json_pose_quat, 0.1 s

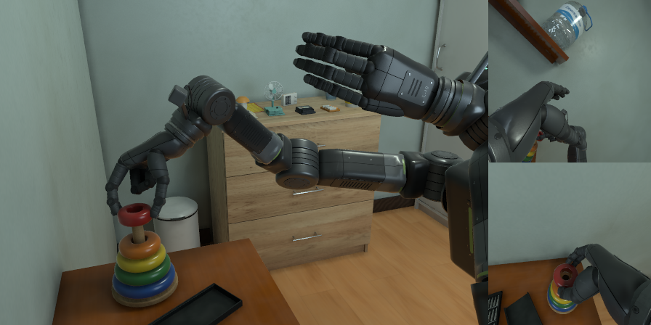R 748 -154 154, 24 45 -86, 89 -47 0, 49, tips 16 15 124, 24 79 125, 6 79 125, -10 43 56, -22 42 51. L 463 -33 396, 44 -89 12, -81 -45 -38, 96, tips 15 12 123, 21 -106 124, 4 -106 125, -13 -107 122, -28 -104 102. Camera 741 492 466, -25 -90 -36, -96 28 -3
{"right": {"position": [0.748, -0.154, 0.154], "rotation": [0.135, -0.826, -0.499, -0.226], "gripper": 0.049, "thumb": [0.016, 0.015, 0.124], "index": [0.024, 0.079, 0.125], "middle": [0.006, 0.079, 0.125], "ring": [-0.010, 0.043, 0.056], "little": [-0.022, 0.042, 0.051]}, "left": {"position": [0.463, -0.033, 0.396], "rotation": [0.260, 0.486, -0.454, 0.700], "gripper": 0.096, "thumb": [0.015, 0.012, 0.123], "index": [0.021, -0.106, 0.124], "middle": [0.004, -0.106, 0.125], "ring": [-0.013, -0.107, 0.122], "little": [-0.028, -0.104, 0.102]}}

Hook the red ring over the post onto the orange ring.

{"right": {"position": [0.748, -0.154, 0.137], "rotation": [0.136, -0.826, -0.499, -0.225], "gripper": 0.035, "thumb": [0.016, 0.032, 0.122], "index": [0.022, 0.070, 0.124], "middle": [0.006, 0.069, 0.123], "little": [-0.021, 0.041, 0.052]}, "left": {"rotation": [0.260, 0.485, -0.454, 0.700]}}
